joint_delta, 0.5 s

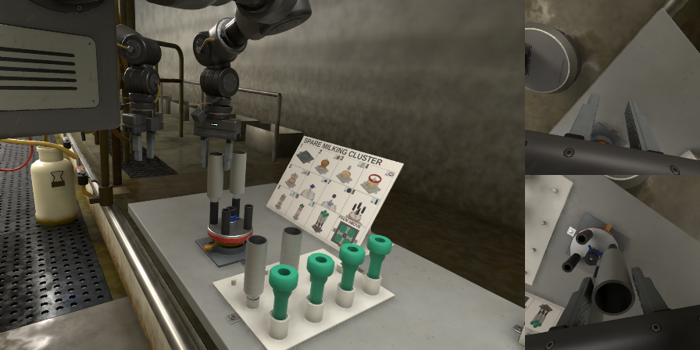R joints 95 -6 -113 74 -69 12 -29, 534 17 231, 0 0 -100, -36 93 0, 50. L joints 96 34 -116 105 -67 -1 76, 500 261 214, 0 0 -100, 99 11 0, 35. Torso joints 893. Base. Camera -111 -530 460, 81 51 -29, 55 -83 7

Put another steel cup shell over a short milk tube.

R544513528530471526511505 L500500500501500500501500 B500500500
